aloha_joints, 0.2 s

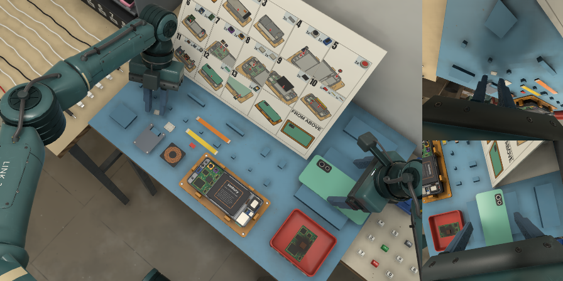R joints 74 17 -75 57 -92 78 -54, 592 -58 75, 1 34 -94, 100 0 0, 90. L joints 71 42 -81 46 97 -104 29, 482 379 28, -44 -22 -87, 42 -91 1, 23. Torso joints 376. Base. Camera 260 39 861, 27 21 -94, 63 -78 1
[1.239, 0.736, -1.407, 0.806, 1.689, -1.809, 0.501, 0.21, 1.300, 0.291, -1.310, 0.990, -1.610, 1.359, -0.935, 0.82, 0.376, 0.000, 0.000, 0.000]

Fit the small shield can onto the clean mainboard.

[1.248, 0.727, -1.454, 0.790, 1.714, -1.790, 0.494, 0.21, 1.299, 0.290, -1.311, 0.989, -1.610, 1.358, -0.936, 0.82, 0.377, 0.000, 0.000, 0.000]
